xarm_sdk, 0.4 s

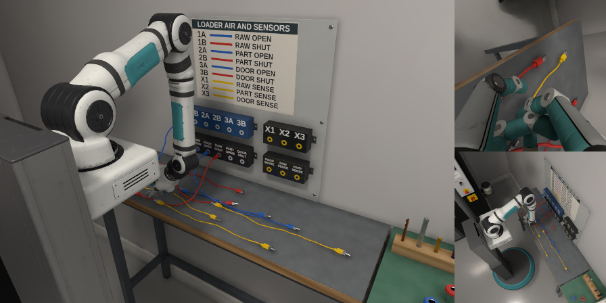R 407 216 935, 2 73 -68, 96 18 22, 27, tips 0 -19 145, -14 4 120, 15 22 108, -11 15 146, 20 7 92. Base. Camera -322 -642 1646, 73 51 -46, 56 -83 -4
arm.set_servo_cartesian([407.4, 215.8, 934.5, 161.7, -44.3, 113.8])
arm.set_gripper_position(144)
arm.move_thumb(0.0, -18.7, 145.2)
arm.move_index(-13.7, 3.8, 120.4)
arm.move_middle(15.5, 22.2, 108.2)
arm.move_ring(-10.7, 14.8, 146.4)
arm.move_little(20.0, 6.9, 91.8)
base.move(0.0, 0.0, 0.0)

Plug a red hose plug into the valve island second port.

arm.set_servo_cartesian([407.2, 253.1, 926.0, 161.9, -44.2, 120.0])
arm.set_gripper_position(145)
arm.move_thumb(0.0, -18.1, 145.4)
arm.move_index(-15.0, 4.8, 118.4)
arm.move_middle(15.5, 22.3, 108.1)
arm.move_ring(-11.4, 15.2, 147.0)
arm.move_little(20.1, 6.8, 93.3)
base.move(0.2, 0.0, 0.0)
